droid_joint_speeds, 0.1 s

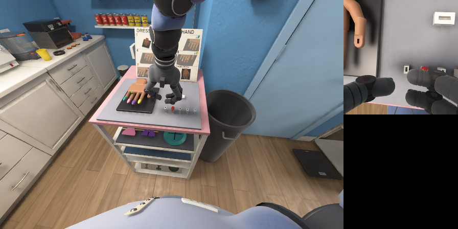R joints 139 18 -110 133 -55 20 -59, 523 49 99, 19 9 -98, -8 -99 -11, 14, tips 0 -19 159, 15 17 160, -15 18 160. Torso joints 477. Camera 133 -2 431, 67 2 -74, 3 -100 0

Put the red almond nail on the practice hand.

[-0.14, 0.07, -0.16, -0.12, -0.07, 0.43, -0.28, 0.91, 0.000, 0.000, 0.000, 0.000, 0.000, 0.000, 0.000, 0.000, 0.000, 0.002]
